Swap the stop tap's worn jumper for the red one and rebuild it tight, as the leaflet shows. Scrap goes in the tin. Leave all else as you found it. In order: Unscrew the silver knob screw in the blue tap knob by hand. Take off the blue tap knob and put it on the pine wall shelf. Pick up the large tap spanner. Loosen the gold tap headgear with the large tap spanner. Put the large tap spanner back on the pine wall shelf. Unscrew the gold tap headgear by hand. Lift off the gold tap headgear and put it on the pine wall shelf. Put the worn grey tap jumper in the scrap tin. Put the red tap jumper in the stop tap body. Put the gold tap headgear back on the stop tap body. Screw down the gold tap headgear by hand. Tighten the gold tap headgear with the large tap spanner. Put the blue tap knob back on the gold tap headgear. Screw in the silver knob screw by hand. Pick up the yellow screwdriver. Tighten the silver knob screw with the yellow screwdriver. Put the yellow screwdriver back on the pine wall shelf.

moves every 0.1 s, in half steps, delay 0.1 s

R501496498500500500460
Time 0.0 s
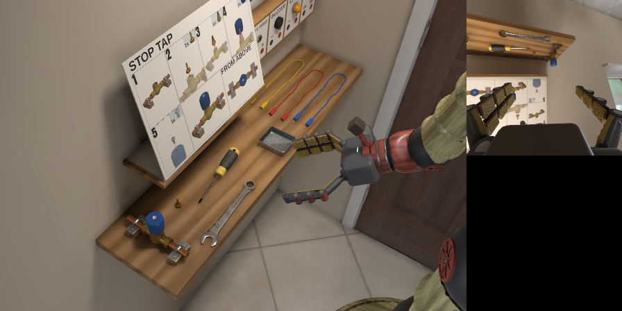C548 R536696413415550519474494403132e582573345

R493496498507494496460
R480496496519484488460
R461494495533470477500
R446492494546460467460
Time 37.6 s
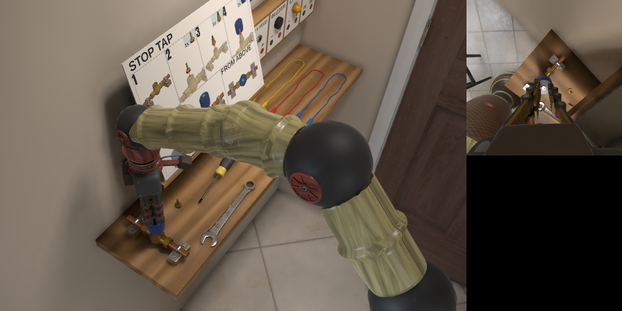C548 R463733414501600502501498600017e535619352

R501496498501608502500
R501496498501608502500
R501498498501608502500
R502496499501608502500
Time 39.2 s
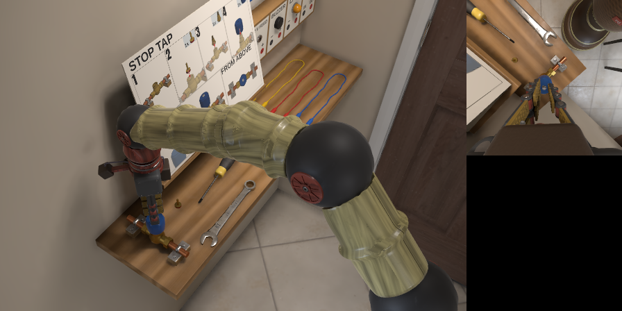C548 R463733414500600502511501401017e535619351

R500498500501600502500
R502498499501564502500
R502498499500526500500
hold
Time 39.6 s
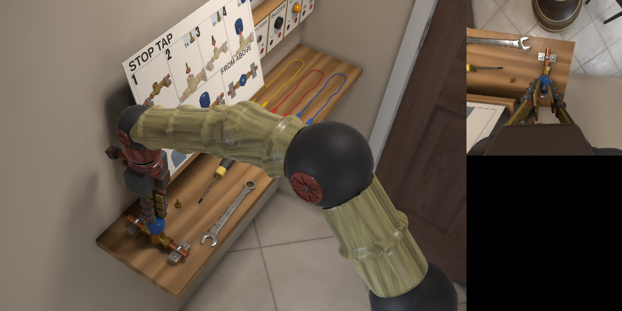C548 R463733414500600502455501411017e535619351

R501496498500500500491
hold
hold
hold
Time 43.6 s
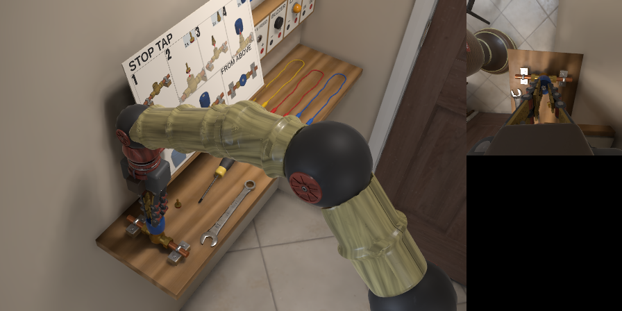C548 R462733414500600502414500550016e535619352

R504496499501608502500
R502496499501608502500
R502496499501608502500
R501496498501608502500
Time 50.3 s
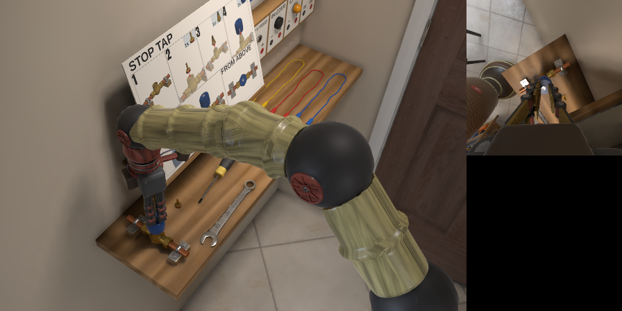C548 R463733414500600502472498596017e536619351

R501496498501608502500
R501496498501608502500
R501496498499608502500
R502496499499608502500
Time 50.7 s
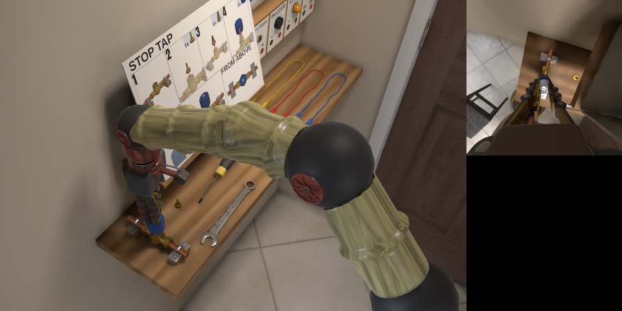C548 R463733414501600502548498588017e536619351

R502496499501608502500
R502498499501608502500
R503498497501608502500
R503496497501608502500
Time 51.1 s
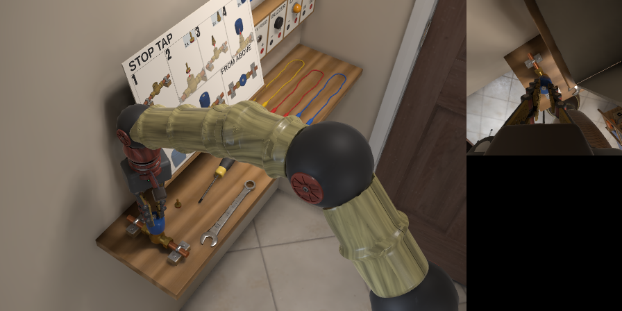C548 R463733414500600502596499529017e536619351

R501496498501606502500
R501496498501606502500
R501498498501608502500
R502496499501608502500
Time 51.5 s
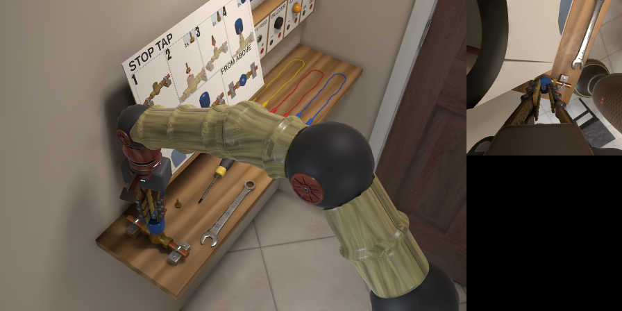C548 R463733414501600502593500462017e536619351

R502496499501608502500
R502496499501608504500
R501498498501608504500
R501498498501608502500
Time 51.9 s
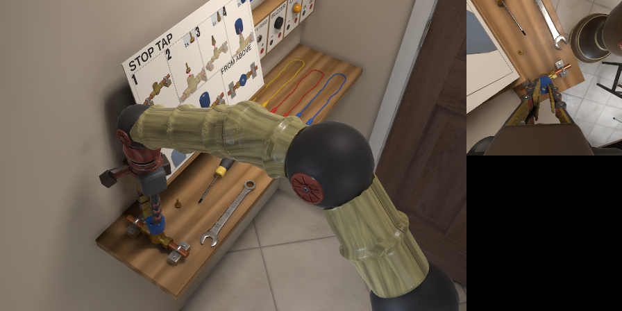C548 R463733414500600502530502405017e536619351

R499498498501608502500
R500498500501600502491
R502496499501564502500
hold
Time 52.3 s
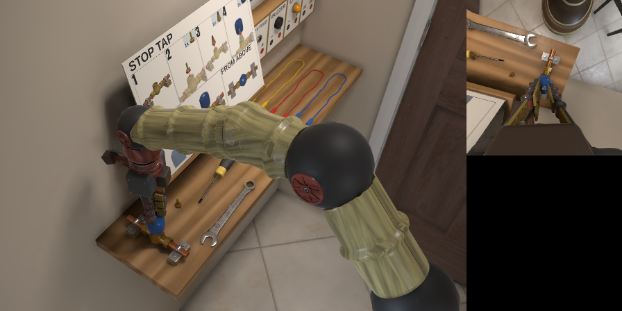C548 R463733414500600502465502406017e536619351

R501496498500504500500
hold
hold
R502496499500492500500
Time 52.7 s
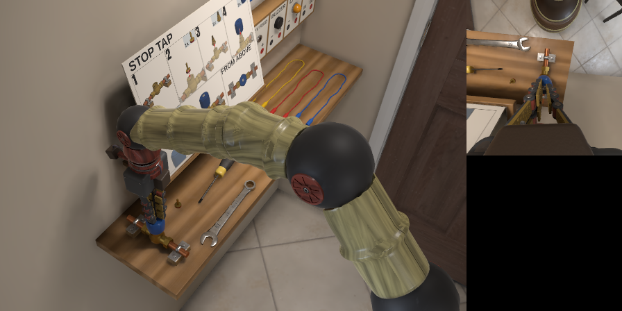C548 R463733414500600502455502411008e536619351

R502496499500456500500
R502496499500418500500
R502496499499398498500
R502496499499392498500
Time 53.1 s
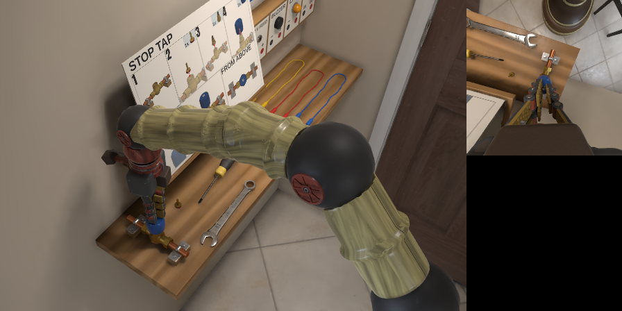C548 R463733414500600502492501400008e536619351

R502496499499392498500
R502498499500392500500
R502498499500392500500
R502498499499392498500
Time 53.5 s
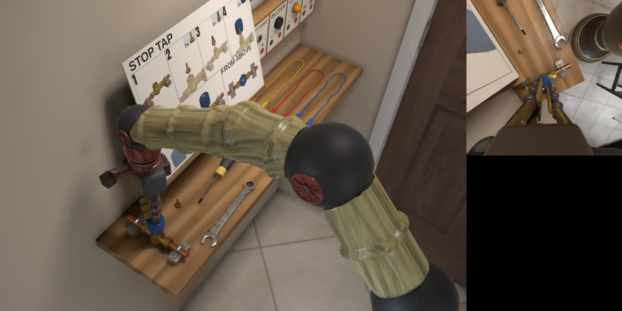C548 R463733414500600501565501424008e536619351

R502498499499394498500
R502498499499394498500
R502498499499392498500
R502498499499392498500
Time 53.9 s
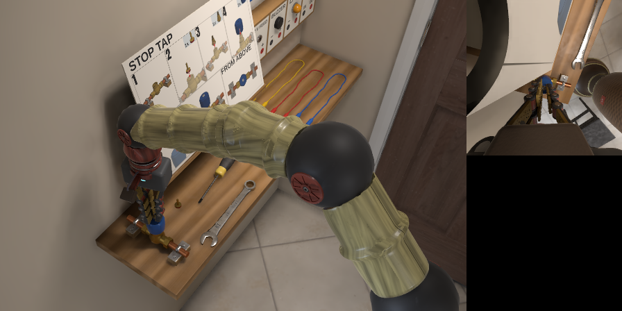C548 R463733414501600501600500490008e535620352

R502498499499392498500
R502498499500392500500
R502498499500392500500
R502498499501394498500
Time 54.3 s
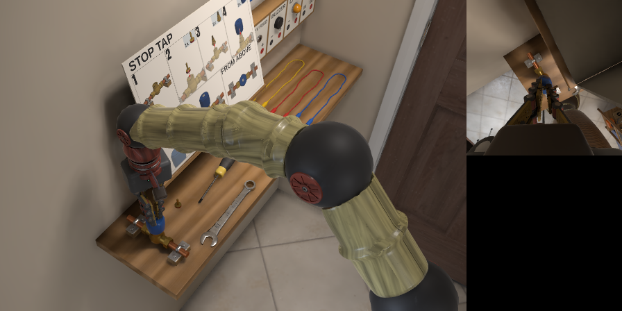C548 R463733414501600501583499555008e535619352

R502498499501394498500
R499498498499392498500
R501498498499392498500
R502498499499400498500
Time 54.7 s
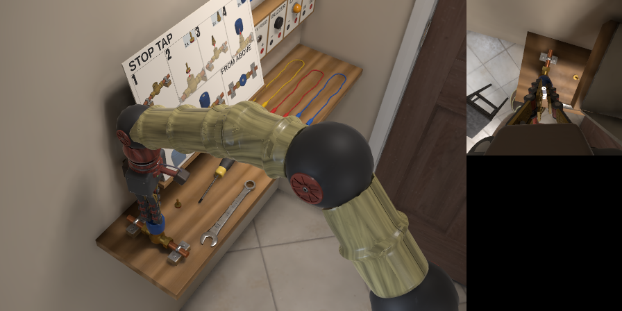C548 R463733414501600502511498599008e535619351

R502496499499436498500
R502494499500474500500
hold
hold
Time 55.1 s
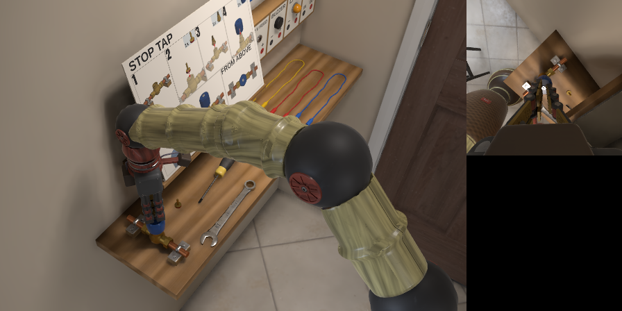C548 R462733414501600502473499596008e535619352

hold
hold
R501498498
R501500498500500500509
hold
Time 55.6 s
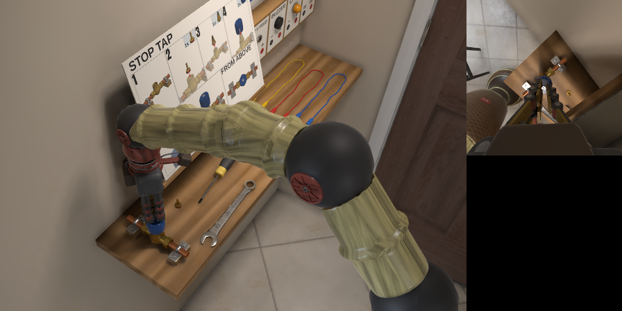C548 R463733414501600502473499596008e535619351

R502500499
hold
hold
hold
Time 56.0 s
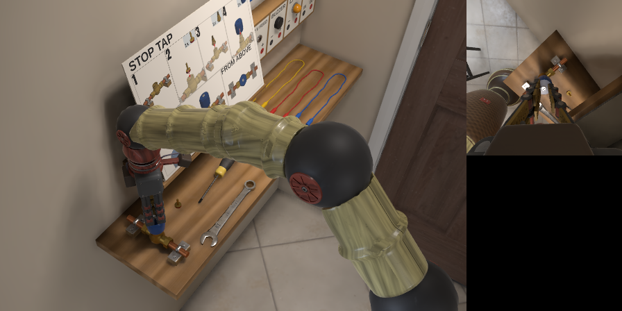C548 R463734414501600502473499596017e535620352

R501496498501504502540
R505492496504516507500
R508488493507532515500
R512482492512552526500
